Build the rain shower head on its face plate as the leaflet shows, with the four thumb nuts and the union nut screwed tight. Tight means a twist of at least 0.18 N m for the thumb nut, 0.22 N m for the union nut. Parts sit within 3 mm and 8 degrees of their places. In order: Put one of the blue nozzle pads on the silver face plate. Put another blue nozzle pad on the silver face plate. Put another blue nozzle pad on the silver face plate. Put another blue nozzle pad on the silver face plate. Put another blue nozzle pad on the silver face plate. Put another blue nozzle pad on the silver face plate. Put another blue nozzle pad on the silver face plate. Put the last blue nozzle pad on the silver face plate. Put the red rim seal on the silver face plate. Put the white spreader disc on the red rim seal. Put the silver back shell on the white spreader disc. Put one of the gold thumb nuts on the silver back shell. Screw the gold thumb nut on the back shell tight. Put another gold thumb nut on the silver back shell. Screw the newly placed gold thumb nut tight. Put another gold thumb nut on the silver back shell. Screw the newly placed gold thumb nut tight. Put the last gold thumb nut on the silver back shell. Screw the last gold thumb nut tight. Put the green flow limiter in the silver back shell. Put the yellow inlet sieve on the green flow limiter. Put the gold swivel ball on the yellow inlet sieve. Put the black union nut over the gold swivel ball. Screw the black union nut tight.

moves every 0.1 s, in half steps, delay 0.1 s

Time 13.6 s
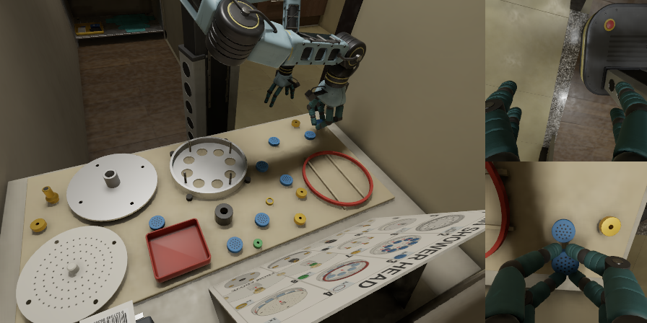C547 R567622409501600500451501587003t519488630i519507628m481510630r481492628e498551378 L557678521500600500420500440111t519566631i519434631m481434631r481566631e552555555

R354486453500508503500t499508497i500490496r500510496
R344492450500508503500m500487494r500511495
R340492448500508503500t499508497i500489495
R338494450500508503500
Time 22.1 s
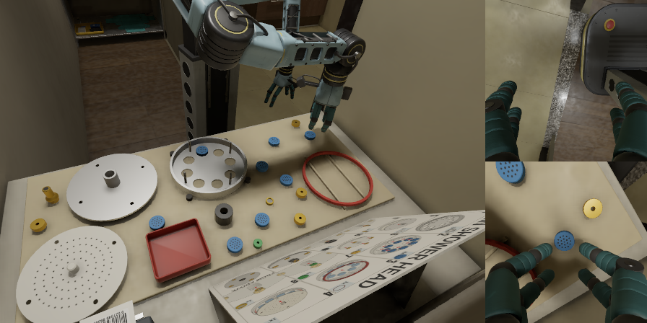C547 R565620405500600500526500597030t518477631i519523631m481523631r481477631e495553377 L557678521500600500420500440111t519566631i519434631m481434631r481566631e552555555

hold
R496498499
hold
R497500500
hold
R494512500
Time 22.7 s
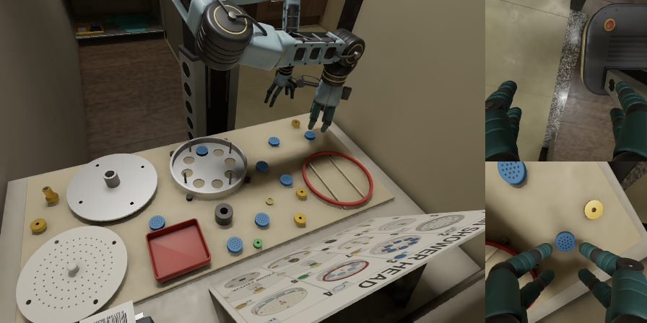C547 R565620405500600500526500597030t518477631i519523631m481523631r481477631e495553376 L557678521500600500420500440111t519566631i519434631m481434631r481566631e552555555

R486532501
R483548501
R486552501
R492544500
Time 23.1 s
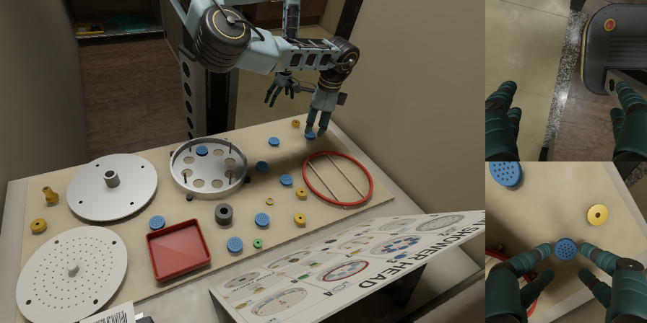C547 R563625405500600500526500597030t518477631i519523631m481523631r481477631e494554377 L557678521500600500420500440111t519566631i519434631m481434631r481566631e552555555

R494532500
R497520500t500511500i500489500m500489500r500511500
R497512500t500503499i500495498m500496499r500504499
Rt500503500i500496500m500497500r500503500
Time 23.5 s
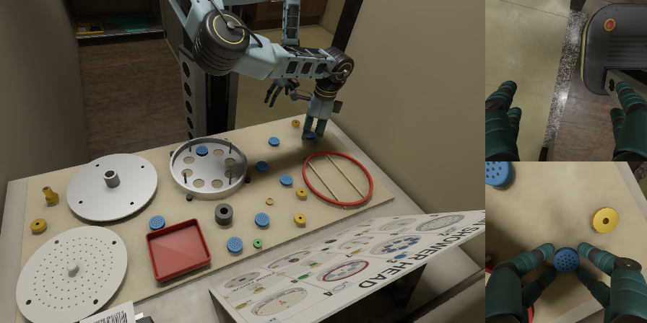C547 R563631405500600500526500597021t518482631i519519631m481519631r481482631e493557379 L557678521500600500420500440111t519566631i519434631m481434631r481566631e552555555

Rt500504500i500495500m500496500r500504500
Rt500504501i500496501m500496501r500503501
Rt500504500i500496500m500496500r500504500
Rt500501499i500497499r500502499
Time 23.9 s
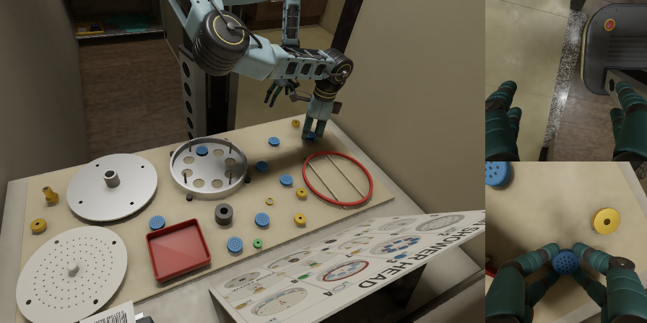C547 R562632405500600500526500597014t518485631i519515631m481515631r481485631e493557379 L557678521500600500420500440111t519566631i519434631m481434631r481566631e552555555

Rt500504498i500493497m500494497r500507497
Rt500507497i500488495m500489495r500511495
hold
R499492501i500489495m500492497r500511496
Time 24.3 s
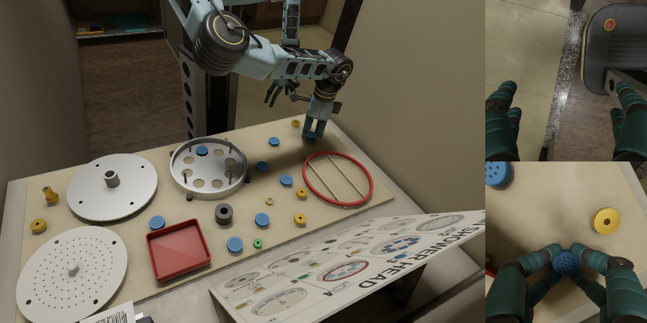C547 R562632405500600500526500597007t518488630i519512630m481511629r481487630e493557379 L557678521500600500420500440111t519566631i519434631m481434631r481566631e552555555

R499480501t500504499
R497470500t500503499m500495498
R497466500i500490496
R484458494t500503499
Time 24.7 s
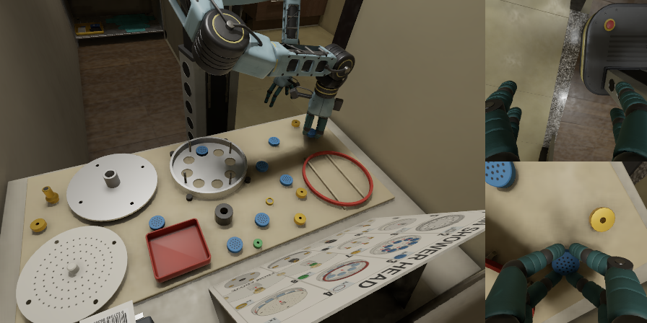C547 R562628405500600500526500597004t519491629i519511630m481507628r481487630e493556378 L557678521500600500420500440111t519566631i519434631m481434631r481566631e552555555

R461448487
R431450476i500489496m500495498r500511496e440476447
R400464465t499505498i500487495m500493497r500513495
R376478456500502500500t499506498i500485494m500491497r500514495
